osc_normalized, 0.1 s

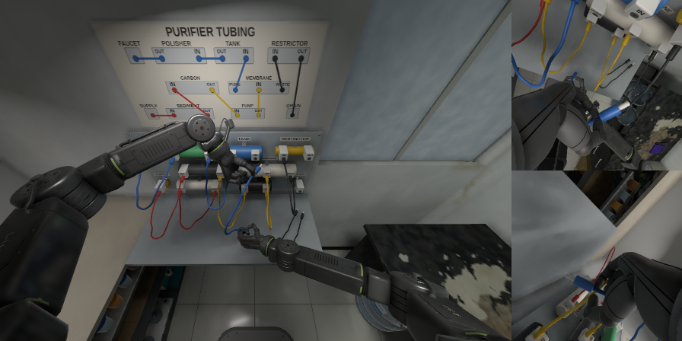R 464 40 131, 93 32 -15, -35 88 -31, 5, tips 14 25 91, 15 50 92, 6 37 62, -9 34 55, -18 32 50. L 487 1 384, -35 -90 -26, -13 -22 96, 0, tips 14 -32 90, 16 -46 92, 6 -38 53, -8 -36 47, -18 -35 42. Base. Head 0 44. Camera 137 0 746, 72 0 -69, 0 -100 0

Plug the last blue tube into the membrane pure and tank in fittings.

[0.000, 0.000, 0.000, 0.000, 0.000, 0.000, 0.98, 0.001, 0.009, 0.000, 0.002, -0.010, 0.000, 0.000, 0.000, 0.000, 0.000, 0.000, 0.000, 0.000, 0.000, 0.000, 0.000, 0.000, 0.000, 0.000, 0.000, 0.000, 1.00, 0.000, 0.000, 0.000, 0.000, 0.000, 0.000, 0.000, 0.000, 0.000, 0.000, 0.000, 0.000, 0.000, 0.000, 0.000, 0.000, 0.000, 0.000, 0.000, 0.000]
